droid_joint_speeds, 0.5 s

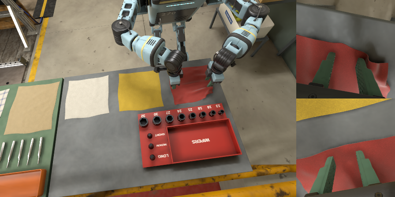R joints 130 22 -93 73 -83 87 -37, 621 -115 36, 0 7 -100, -100 4 1, 36. L joints 128 17 -94 68 -84 86 -42, 629 92 15, 0 -5 -100, 100 -5 0, 36. Torso joints 278. Base. Camera 1029 -267 775, -42 0 -91, 12 99 -6

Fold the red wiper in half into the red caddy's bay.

[0.00, 0.00, 0.00, -0.01, 0.00, 0.00, -0.01, 0.67, -0.02, -0.01, -0.01, -0.01, -0.01, -0.01, -0.01, 0.67, 0.000, 0.000, 0.000, 0.000]
